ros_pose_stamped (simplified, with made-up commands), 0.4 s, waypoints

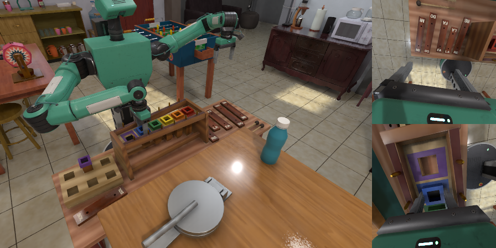R 527 -90 189, 0 0 -100, -100 -8 0, 48. L 410 490 380, 0 0 -100, 0 -100 0, 110. Base. Camera 1243 -332 800, -65 44 -62, 55 83 2
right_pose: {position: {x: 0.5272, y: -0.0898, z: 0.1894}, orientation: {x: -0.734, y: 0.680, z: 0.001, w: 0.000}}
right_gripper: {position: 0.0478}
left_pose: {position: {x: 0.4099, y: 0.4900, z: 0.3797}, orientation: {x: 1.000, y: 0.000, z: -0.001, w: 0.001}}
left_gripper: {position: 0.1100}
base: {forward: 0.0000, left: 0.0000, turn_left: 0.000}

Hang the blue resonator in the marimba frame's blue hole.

right_pose: {position: {x: 0.5274, y: -0.0894, z: 0.1886}, orientation: {x: -0.734, y: 0.680, z: 0.001, w: -0.001}}
right_gripper: {position: 0.0628}
left_pose: {position: {x: 0.4101, y: 0.4901, z: 0.3796}, orientation: {x: 1.000, y: 0.000, z: -0.001, w: 0.001}}
base: {forward: 0.0000, left: 0.0001, turn_left: 0.000}
